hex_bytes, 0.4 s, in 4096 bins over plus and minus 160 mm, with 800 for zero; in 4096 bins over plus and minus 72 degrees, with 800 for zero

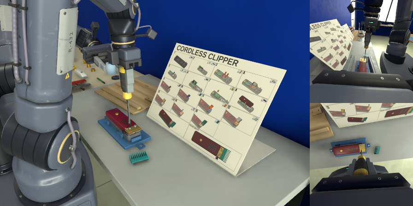R -90 273 674, 0 100 0, 53 0 -85, 29. L -160 254 823, 56 26 -79, -82 0 -57, 42. Base. Camera 469, -1 44 90, 100 3 0

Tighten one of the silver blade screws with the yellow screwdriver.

7F17FB7F98008012B7E488008008008008008009F4800800800
